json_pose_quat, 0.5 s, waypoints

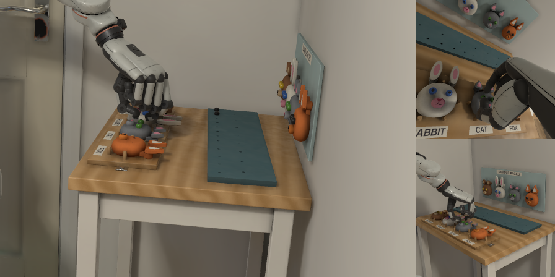R 498 -114 39, 1 -1 -100, 68 -73 1, 4, tips 25 47 155, 26 83 158, 9 62 98, -14 58 87, -31 57 78. Base. Camera -7 -1598 460, 40 87 -28, 92 -39 8
{"arm": {"position": [0.498, -0.114, 0.039], "rotation": [0.004, 0.930, 0.366, 0.001], "gripper": 0.004, "thumb": [0.025, 0.047, 0.155], "index": [0.026, 0.083, 0.158], "middle": [0.009, 0.062, 0.098], "ring": [-0.014, 0.058, 0.087], "little": [-0.031, 0.057, 0.078]}, "base": [0.000, 0.000, 0.000]}

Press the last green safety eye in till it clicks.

{"arm": {"position": [0.497, -0.114, 0.041], "rotation": [0.000, 0.930, 0.366, 0.001], "gripper": 0.001, "thumb": [0.024, 0.051, 0.154], "index": [0.025, 0.082, 0.157], "middle": [0.008, 0.062, 0.106], "ring": [-0.014, 0.057, 0.094], "little": [-0.030, 0.055, 0.085]}}
